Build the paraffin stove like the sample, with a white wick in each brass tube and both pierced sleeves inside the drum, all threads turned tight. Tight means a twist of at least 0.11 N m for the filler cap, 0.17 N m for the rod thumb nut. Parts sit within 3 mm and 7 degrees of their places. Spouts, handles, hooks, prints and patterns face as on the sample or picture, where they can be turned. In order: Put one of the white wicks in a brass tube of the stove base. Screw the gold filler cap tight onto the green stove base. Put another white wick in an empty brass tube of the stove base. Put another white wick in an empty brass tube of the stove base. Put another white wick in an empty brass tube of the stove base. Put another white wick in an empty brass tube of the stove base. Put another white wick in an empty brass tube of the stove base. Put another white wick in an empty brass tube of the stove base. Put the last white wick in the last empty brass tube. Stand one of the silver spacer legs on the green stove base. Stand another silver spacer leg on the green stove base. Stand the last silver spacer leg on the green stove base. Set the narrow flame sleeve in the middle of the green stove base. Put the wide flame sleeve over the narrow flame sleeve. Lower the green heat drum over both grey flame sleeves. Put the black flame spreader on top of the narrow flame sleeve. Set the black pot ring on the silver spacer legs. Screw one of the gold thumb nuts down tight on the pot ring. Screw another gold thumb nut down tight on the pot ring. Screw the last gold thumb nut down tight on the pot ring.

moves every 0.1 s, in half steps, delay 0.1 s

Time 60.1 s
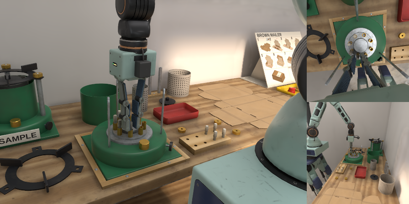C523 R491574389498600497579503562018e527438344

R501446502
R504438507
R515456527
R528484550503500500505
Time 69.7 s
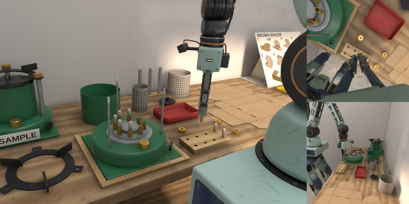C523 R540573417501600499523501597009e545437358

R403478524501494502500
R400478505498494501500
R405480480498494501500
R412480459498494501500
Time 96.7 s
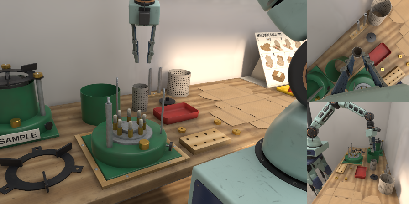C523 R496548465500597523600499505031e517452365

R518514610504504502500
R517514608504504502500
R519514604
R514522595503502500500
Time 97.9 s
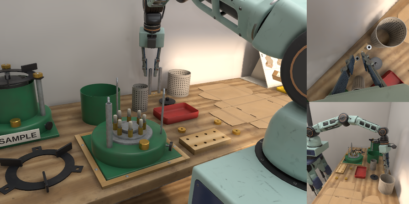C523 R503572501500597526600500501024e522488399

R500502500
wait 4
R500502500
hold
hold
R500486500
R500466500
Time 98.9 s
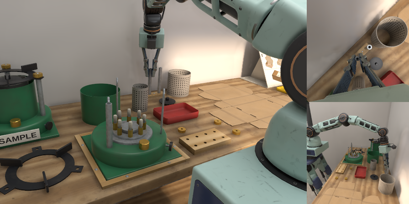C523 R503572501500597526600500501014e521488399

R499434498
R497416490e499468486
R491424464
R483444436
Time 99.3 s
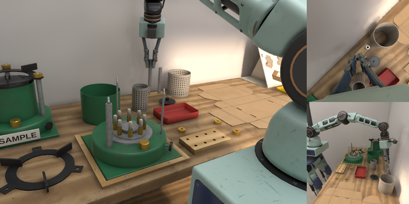C523 R502560500500597526600500501014e522483397

R478454417
R476458408
R475464407
R473464405
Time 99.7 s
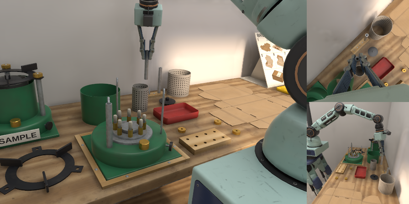C523 R498549484500596527600500501014e517465381

R475464407
R475464407497502500500
R475466407
R475466407
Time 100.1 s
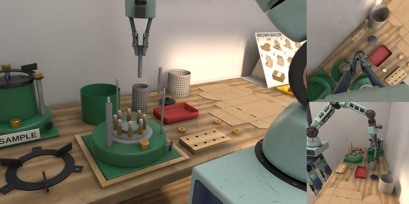C523 R492542463500596526600500501014e517451363

R473466408
R472464406
R472466406496500498500
R473466408e523472440
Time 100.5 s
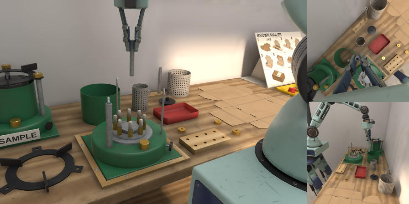C523 R486534443500596526600500501014e521442347

R474468410
R474474412
R481486433
R487500456
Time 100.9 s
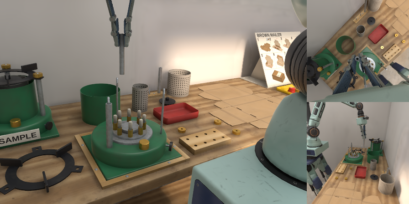C523 R480527423501597526600499501014e528436335

R493504479
hold
R500500500
hold
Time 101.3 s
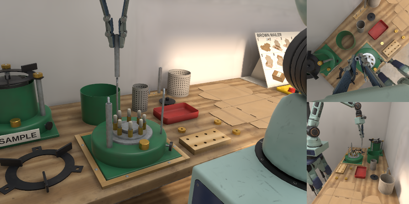C523 R478527417501597525600499501014e530435333

hold
R502502499498500501500
R502506499
R500510500
R500512500
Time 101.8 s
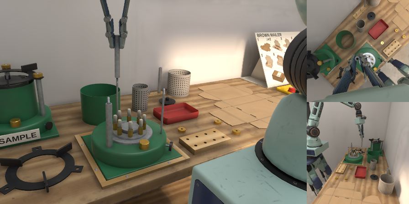C523 R479528417501597524600499501014e530435333

R500508500
hold
hold
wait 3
R500498500
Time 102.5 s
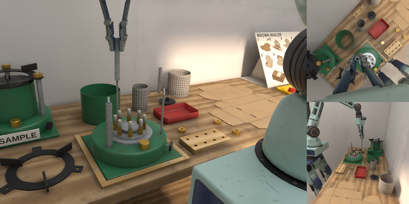C523 R479529417501597524600499501014e529435333

hold
hold
hold
R500514500
R500532500
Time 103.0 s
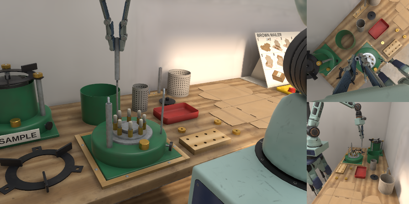C523 R479529417501597524600499501014e529435333

R500552500
R500566500
R502574499
R500574500
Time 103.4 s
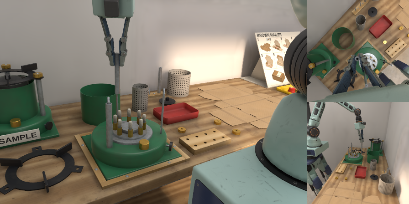C523 R479542417501597524600499501014e525437334

R500568500
R501562502
R501548502
R501536502
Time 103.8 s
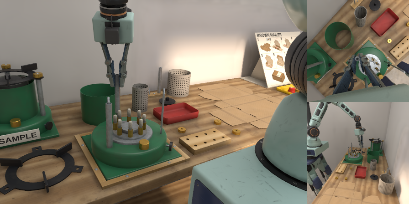C523 R478557416501597524600499501014e519441337

R501524502
R501516502
R501508502502500499500
R501504502502500499513
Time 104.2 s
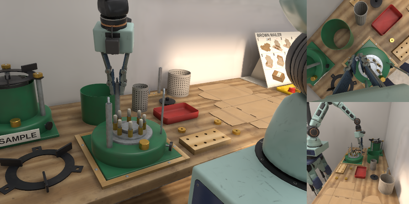C523 R478562417500597524600500501014e516443338

hold
hold
hold
hold
hold
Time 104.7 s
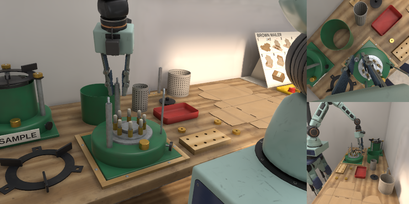C523 R479562417501597525600499501027e515443338

R500480500
R500458500
R500430497
R500412500
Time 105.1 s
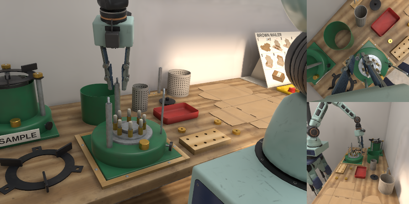C523 R479556417501597525600499501027e518441337

R501414507498500501500e533482486
R507434521500500500504
R517466548
R530496577
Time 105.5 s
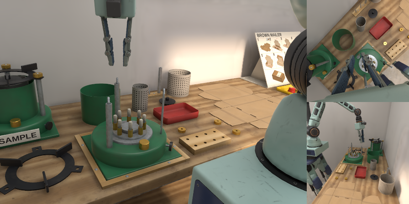C523 R480539420500597525600499501030e525437334

R536514597
R537518602503500500500
R540518602
R540518602506500501500
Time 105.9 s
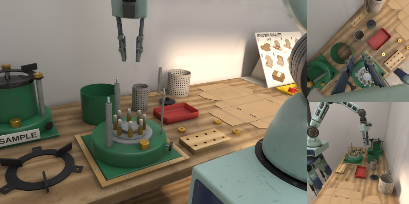C523 R488542440501597525600499501031e521442345

R537518602
R536516600
R537516602503500500500
R539518603506500501500
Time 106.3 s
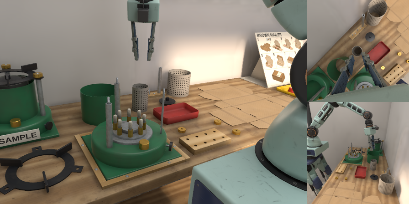C523 R496545463501596526600499501031e518449361

R536518600
R536516600
R537518602503500500500
R537520602506500501500
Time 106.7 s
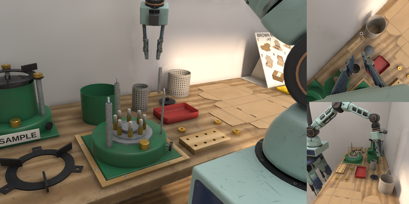C523 R505549485501596528600499500031e520461378

R534520597
R531524591
R521546563503498500500
R511568535
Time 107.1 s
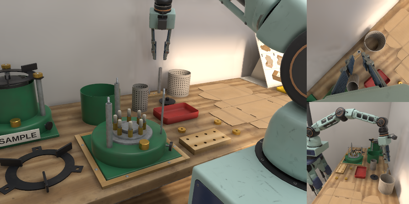C523 R513555505501596529600499500031e526478396

R501570514
R499564506e487522500
R499546498
R499528498502500499470
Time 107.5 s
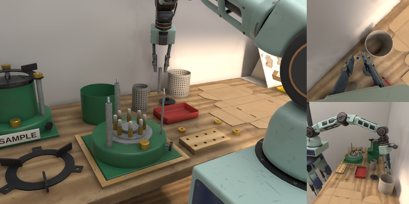C523 R513570508500595530600500501031e526487401

R500512500
R500506500
hold
hold
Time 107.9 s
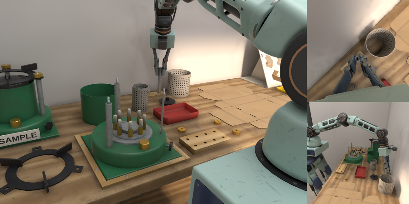C523 R513572508501595531600499501014e525488401

hold
hold
R500482500
R499458498
R499428496
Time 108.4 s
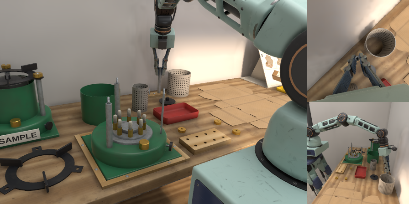C523 R513571508501595531600499501014e525487400

R500412487
R501422457
R500446425498502501500
R501462403
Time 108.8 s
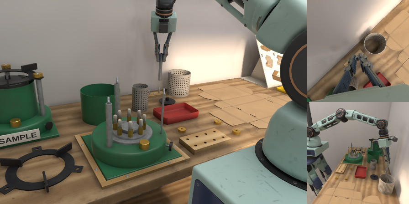C523 R513555504500595531600499501014e525477395

R503468394
R502470392
R500470391
R500470391e507436411
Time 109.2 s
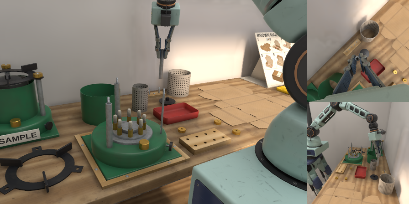C523 R513547482500595531600500501014e524455376

R499472392e514444413
R499472392e525446414
R499470392494500499500e535450417
R499470392
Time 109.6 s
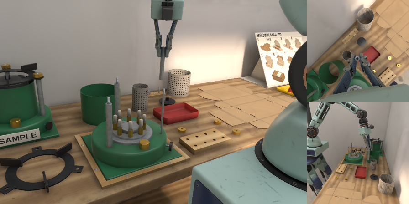C523 R512541458500595531600499501014e528441355

R499472392
R497472393
R499470392
R499470395496502498500
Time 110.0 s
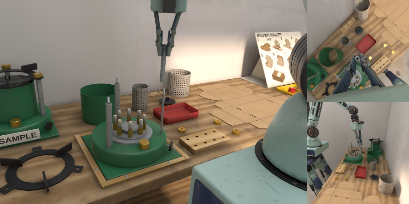C523 R512534434500595530600499501014e541432338

R499472392
R497474393496500498500
R500476399
R500486422
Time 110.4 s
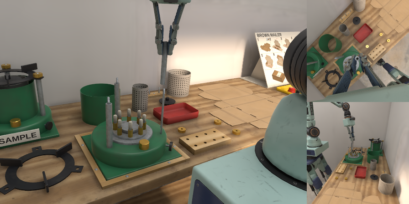C523 R511528410501596529600499501014e567428330

R499496449
R498500476
hold
hold
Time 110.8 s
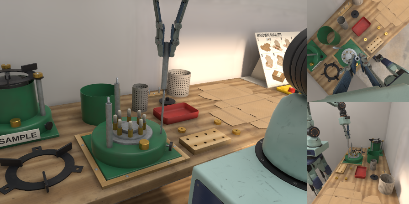C523 R511527398501596529600499501014e577429329

hold
hold
R502502506
R504504507501500502500
